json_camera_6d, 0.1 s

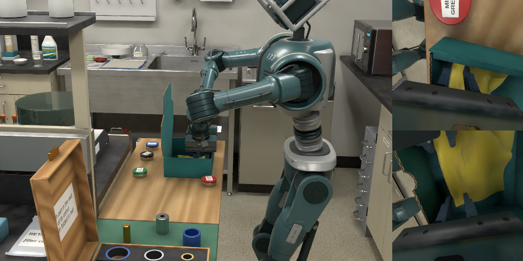R 25 100 1976, 0 98 20, -100 -2 8, 28. L 21 133 1870, 3 90 44, -100 -1 9, 28. Base. Camera 760, 1 -94 -33
{"right": {"position": [0.025, 0.100, 1.976], "rotation": [-0.085, 0.200, -0.976, -0.996, -0.015, 0.083], "gripper": 0.028}, "left": {"position": [0.021, 0.133, 1.870], "rotation": [-0.084, 0.437, -0.896, -0.996, -0.011, 0.088], "gripper": 0.028}, "base": [0.000, 0.000, 0.000]}

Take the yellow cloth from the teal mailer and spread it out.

{"right": {"position": [0.025, 0.103, 1.977], "rotation": [-0.085, 0.201, -0.976, -0.996, -0.012, 0.085], "gripper": 0.028}, "left": {"position": [0.020, 0.135, 1.871], "rotation": [-0.084, 0.439, -0.894, -0.996, -0.004, 0.091], "gripper": 0.028}, "base": [0.000, 0.000, 0.000]}
